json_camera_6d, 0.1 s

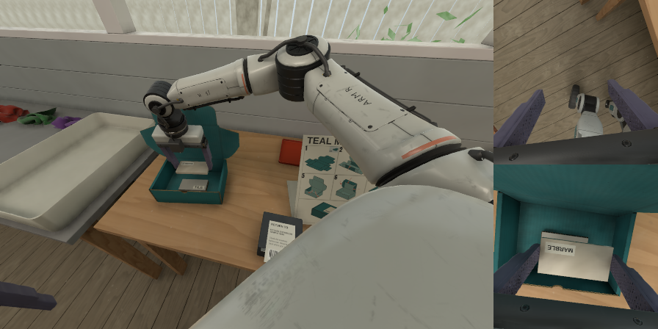R -189 2 585, 1 58 81, 100 3 -3, 109. L -383 275 257, 0 71 71, 54 -60 60, 100. Base. Head -36 45. Camera 1348, 0 -71 -71
{"right": {"position": [-0.189, 0.002, 0.585], "rotation": [0.044, -0.814, 0.580, 0.999, 0.031, -0.033], "gripper": 0.109}, "left": {"position": [-0.383, 0.275, 0.257], "rotation": [-0.844, -0.380, 0.378, 0.536, -0.597, 0.597], "gripper": 0.100}, "base": [0.000, 0.000, 0.000], "head": [-0.626, 0.785]}

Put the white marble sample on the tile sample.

{"right": {"position": [-0.211, 0.011, 0.596], "rotation": [0.044, -0.817, 0.574, 0.999, 0.036, -0.026], "gripper": 0.099}, "left": {"position": [-0.382, 0.275, 0.257], "rotation": [-0.844, -0.380, 0.378, 0.536, -0.598, 0.596], "gripper": 0.100}, "base": [0.000, 0.000, 0.000], "head": [-0.626, 0.785]}
